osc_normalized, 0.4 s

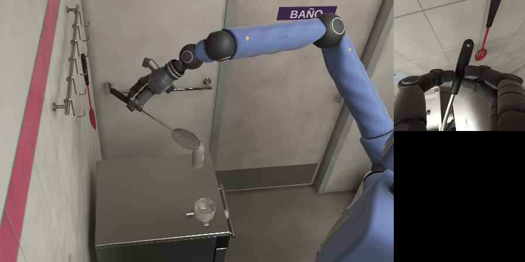R 884 254 583, 56 46 -69, 50 -85 -16, 14, tips 0 -19 159, 15 20 158, -15 15 161. Camera 118 1038 1473, 39 -62 -68, -81 -58 6

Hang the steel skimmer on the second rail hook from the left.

[-0.203, 0.283, 0.476, -0.265, -0.192, 0.227, 1.00, 0.000, 0.000, 0.000, 0.000, 0.000, 0.000, 0.000, 0.000, 0.000]
